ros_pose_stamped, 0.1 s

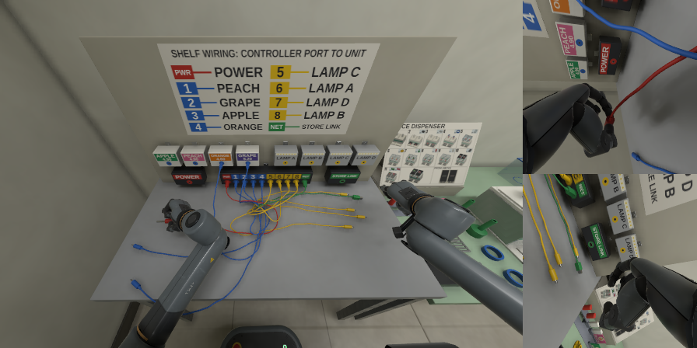R 476 -470 141, 26 -53 -81, 96 21 17, 16, tips 17 24 108, 26 69 109, 6 43 74, -13 40 66. L 454 303 89, -6 75 -66, -96 -23 -17, 2, tips 16 -32 107, 25 -57 110, 6 -45 63, -14 -43 56. Base. Camera 132 -3 621, 71 -2 -70, -3 -100 0
right_pose: {position: {x: 0.4759, y: -0.4703, z: 0.1406}, orientation: {x: 0.616, y: 0.725, z: -0.122, w: 0.283}}
right_gripper: {position: 0.0156}
right_thumb: {thumb_x: 0.0171, thumb_y: 0.0240, thumb_z: 0.1077}
right_index: {index_x: 0.0260, index_y: 0.0689, index_z: 0.1091}
right_middle: {middle_x: 0.0056, middle_y: 0.0434, middle_z: 0.0744}
right_ring: {ring_x: -0.0131, ring_y: 0.0399, ring_z: 0.0661}
left_pose: {position: {x: 0.4545, y: 0.3025, z: 0.0894}, orientation: {x: -0.737, y: 0.537, z: 0.270, w: 0.311}}
left_gripper: {position: 0.0024}
left_thumb: {thumb_x: 0.0159, thumb_y: -0.0322, thumb_z: 0.1069}
left_index: {index_x: 0.0249, index_y: -0.0574, index_z: 0.1098}
left_middle: {middle_x: 0.0056, middle_y: -0.0448, middle_z: 0.0630}
left_ring: {ring_x: -0.0136, ring_y: -0.0429, ring_z: 0.0562}
base: {forward: 0.0000, left: 0.0000, turn_left: 0.000}

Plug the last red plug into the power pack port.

right_pose: {position: {x: 0.4757, y: -0.4699, z: 0.1409}, orientation: {x: 0.616, y: 0.725, z: -0.122, w: 0.283}}
right_gripper: {position: 0.0155}
right_thumb: {thumb_x: 0.0170, thumb_y: 0.0243, thumb_z: 0.1077}
right_middle: {middle_x: 0.0056, middle_y: 0.0436, middle_z: 0.0741}
right_ring: {ring_x: -0.0132, ring_y: 0.0399, ring_z: 0.0661}
left_pose: {position: {x: 0.4674, y: 0.3028, z: 0.0940}, orientation: {x: -0.688, y: 0.613, z: 0.275, w: 0.274}}
left_gripper: {position: 0.0000}
left_thumb: {thumb_x: 0.0199, thumb_y: -0.0472, thumb_z: 0.1004}
left_index: {index_x: 0.0239, index_y: -0.0404, index_z: 0.0974}
left_middle: {middle_x: 0.0056, middle_y: -0.0448, middle_z: 0.0629}
left_ring: {ring_x: -0.0134, ring_y: -0.0430, ring_z: 0.0562}
base: {forward: 0.0001, left: 0.0000, turn_left: 0.000}
